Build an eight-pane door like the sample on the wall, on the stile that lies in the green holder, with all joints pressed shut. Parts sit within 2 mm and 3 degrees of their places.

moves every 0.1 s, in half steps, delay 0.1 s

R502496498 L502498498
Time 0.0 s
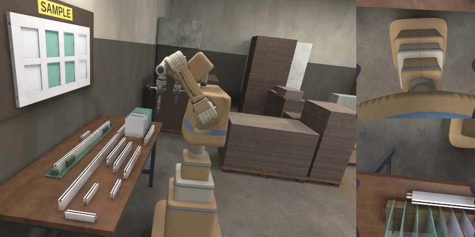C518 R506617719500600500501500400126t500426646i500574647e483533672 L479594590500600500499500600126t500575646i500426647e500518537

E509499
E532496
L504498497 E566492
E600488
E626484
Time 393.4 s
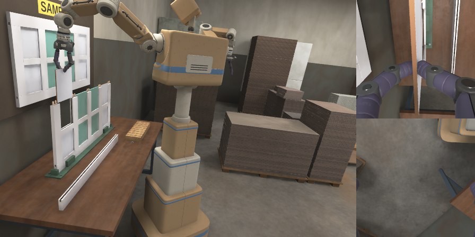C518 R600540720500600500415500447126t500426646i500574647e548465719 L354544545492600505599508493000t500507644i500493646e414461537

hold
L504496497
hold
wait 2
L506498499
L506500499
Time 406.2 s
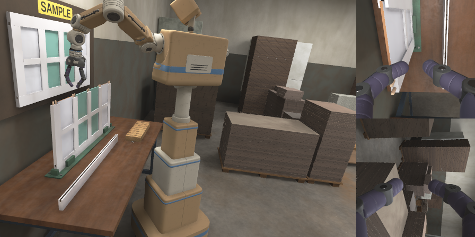C518 R525576803533521592515403517029t500477646i500523647e539545702 L369562544492600505599508492016t500516646i500484646e423467527

R529464460494472479500
R530460454491468475500
R533456447490460469500
R533456447490460469500
R529462456491468475500e590506490
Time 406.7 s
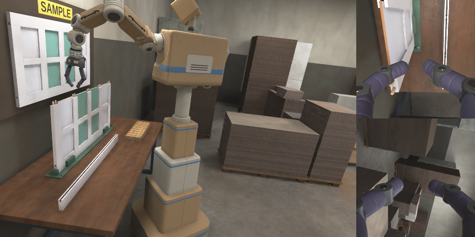C518 R531568793512524596490404526029t500477646i500523647e569558700 L370562544492600505599508492016t500516646i500484646e423467527

R518474474495480485500
R508488488
hold
hold
hold
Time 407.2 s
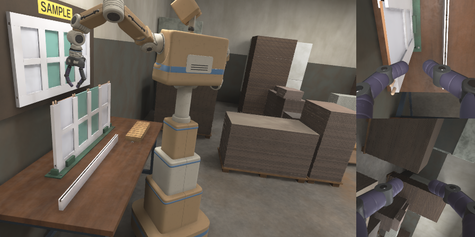C518 R534562787500528596474407527029t500477646i500523647e582559699 L370562544492600505599508492016t500516646i500484646e423467527

hold
hold
R506496501
R508496501
hold
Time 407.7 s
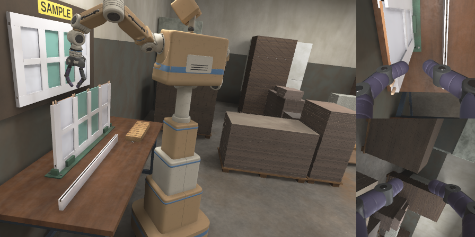C518 R534562787500528596474407527029t500477646i500523647e582559699 L370562544492600505599508492016t500516646i500484646e423467527

hold
hold
B499501503
B497503514
R504496497 B494506530
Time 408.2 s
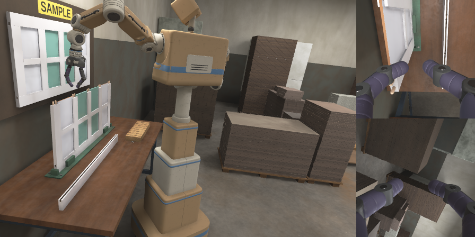C518 R534562787499528596474407526029t500477646i500523647e583559699 L370562543492600505599508492016t500516646i500484646e423467527

B491509546
B488511559
B486513567
B485513568
B487512561
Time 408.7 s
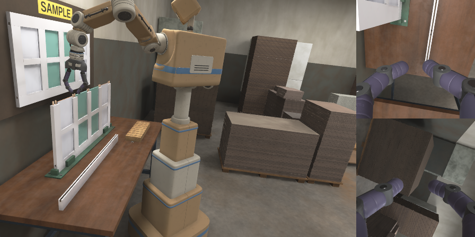C518 R500562779481527594469407521029t500477646i500523647e567559702 L386562508491600504599508512016t500516646i500484646e439467505

B489511553
B492508537
B496504520
B498503513
B497505521
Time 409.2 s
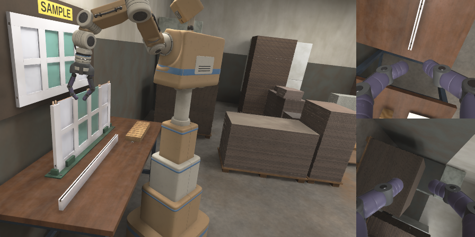C518 R477562769468527591467407516029t500477646i500523647e552558702 L401562485491600503596508525016t500516646i500484646e457467488

B495510538
B493514553
B491516563
B490517566
B491516565
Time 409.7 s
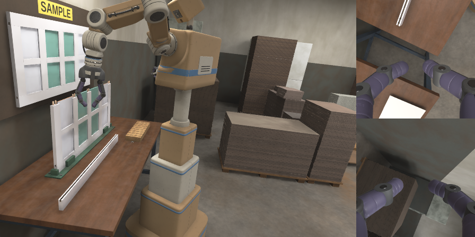C518 R448562753453527584464407510029t500477646i500523647e536559700 L422562460491600501591508541016t500516646i500484646e474467474

B492514557
B494511544
B496507526
B498504514
B499505517
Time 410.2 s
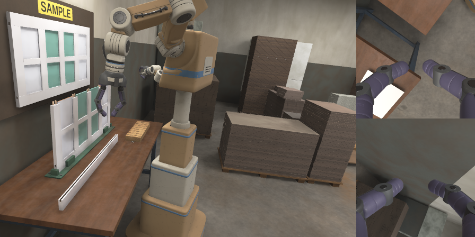C518 R425562734441527576463407505029t500477646i500523647e517558695 L445562441490600500583508555016t500516646i500484646e497467461

B499509532
B498514548
B497518559
B497519565
B497519567
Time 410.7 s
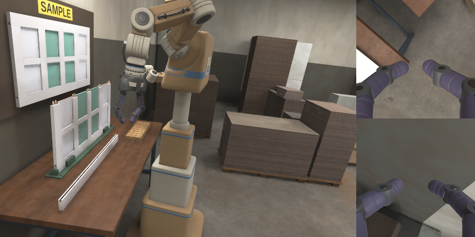C518 R403562712430528565463407499029t500477646i500523647e503559689 L468562426491600498574508567016t500516646i500484646e513467454

B497517559
B497515549
B498510533
B499504517
B501504514
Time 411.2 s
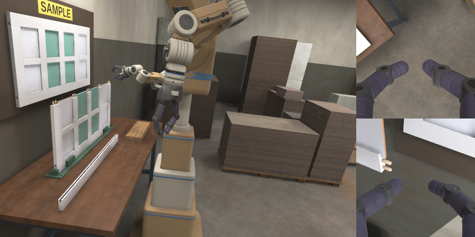C518 R383562684420527553464407493029t500477646i500523647e483559677 L496562412491600497561508579016t500516646i500484646e538467449

B502508526
B502512543
B502516556
B503519566
B503519566
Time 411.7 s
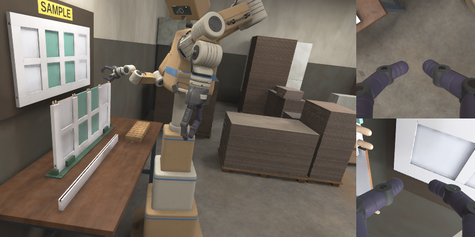C518 R368562659413528541465407488029t500477646i500523647e470559667 L518562406492600495550508586016t500516646i500484646e553467447

B503518562
B503516554
B502511539
B501506521
B501504513
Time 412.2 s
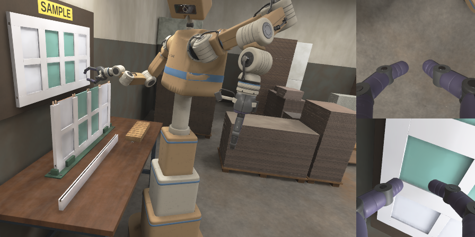C518 R354562623407527524468407481029t500477646i500523647e452559648 L548562401493600494533508594016t500516646i500484646e577467449

B503505521
B505509537
B507513552
B509516562
B509517567
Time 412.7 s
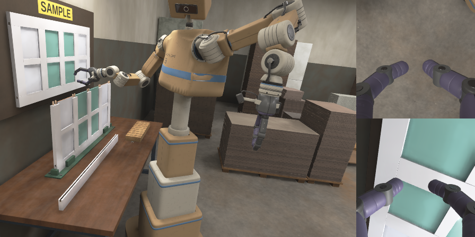C518 R347562598405528512470407478029t500477646i500523647e443559636 L567562403494600493521508597016t500516646i500484646e588467452

B509517565
B508515559
B506512545
B504507528
B502503513
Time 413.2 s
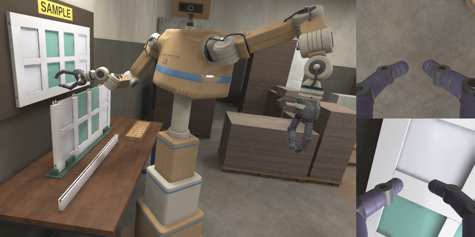C518 R343562556404527494475407472029t500477646i500523647e428559611 L597562407495600492501508600016t500516646i500484646e609467462

B504503517
B507506531
B510510547
B513513560
B515514566
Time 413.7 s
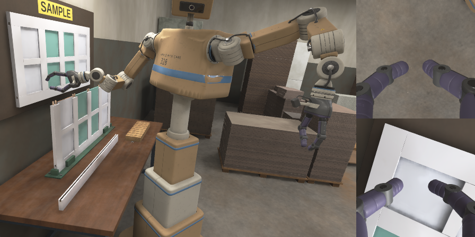C518 R342562533405528482479407470029t500477646i500523647e421559598 L611561414496600491490508599016t500516646i500484646e616467467

B514514566
B513513561
B510510549
B507506532
hold
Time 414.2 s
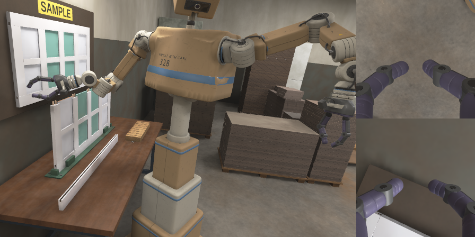C518 R349562488411528464485407466029t500477646i500523647e412559568 L636562427498600491470508595016t500516646i500484646e630467483

hold
hold
hold
hold
R508508508506494501500
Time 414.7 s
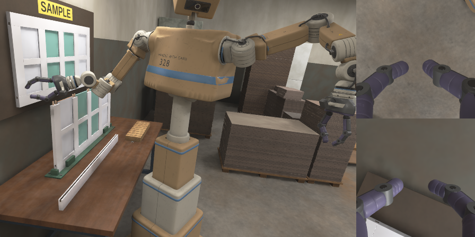C518 R349562486412528462486407466029t500477646i500523647e411559565 L637562429498600491469508595016t500516646i500484646e632467485

R516522518512486501500
R527542533520472500500
R541560546531460501500
R552572553538452502500
R558578554541446501500
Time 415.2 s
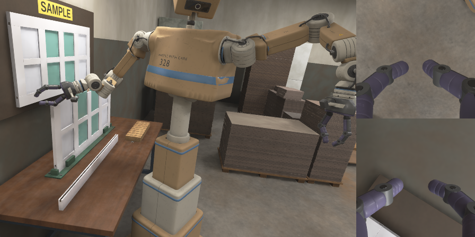C518 R356572493421534450496415448029t500477646i500523647e408556581 L637562429498600491469508595016t500516646i500484646e632467484

R560582554543444499500
R557582556543444499500
R553582557543444499500
R550582559545444500500
R546582562545444500500
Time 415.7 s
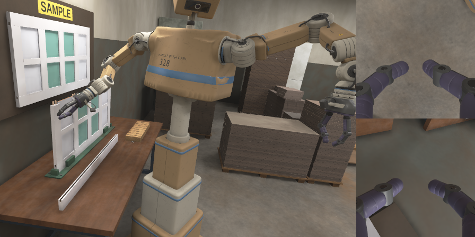C518 R371594506448556435529440425029t500477646i500523647e399538605 L637562429498600491469508595016t500516646i500484646e632467484

R541580563545444500500
R539578564546444498500
R537578564545444500500
R533574563543446499500
R531576564545446500500
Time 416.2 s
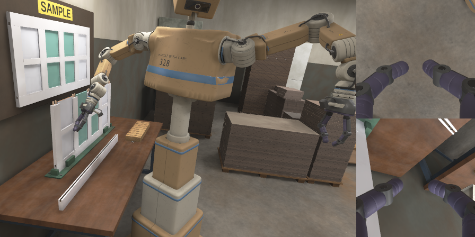C518 R382615522477580444566470431029t500477646i500523647e394526608 L637562429498600491469508595016t500516646i500484646e632467484

R529574564545446500500
R529574564545444500500
R531574564545446502500
R529572562545448502500
R528572560543448501500
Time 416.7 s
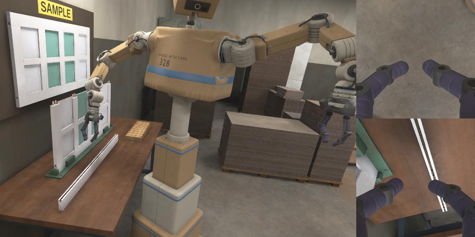C518 R390636539496596473592493463029t500477646i500523647e394531602 L637562429498600491469508595016t500516646i500484646e632467484

R527566553541452501500
R521552542532462503500
R512532527520476502500
R505514513510488500500
hold
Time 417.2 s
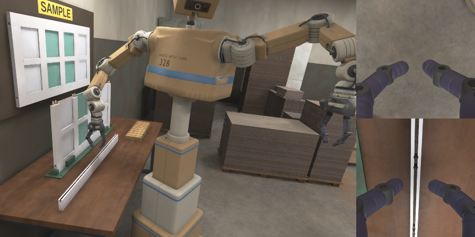C518 R396649550500600499600500494029t500477646i500523647e396541592 L637562429498600491469508595016t500516646i500484646e632467484

hold
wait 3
R500498500
R501500496
hold
hold
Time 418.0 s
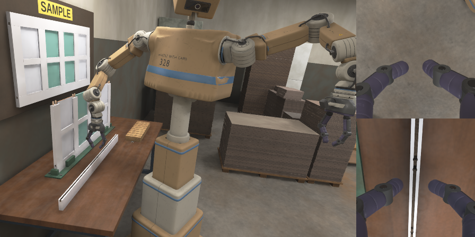C518 R396649550500600500600500495029t500477646i500523647e396542591 L637562429498600491469508595016t500516646i500484646e632467484

hold
R501512504
R501528504
R501554506
R499572506500502502500
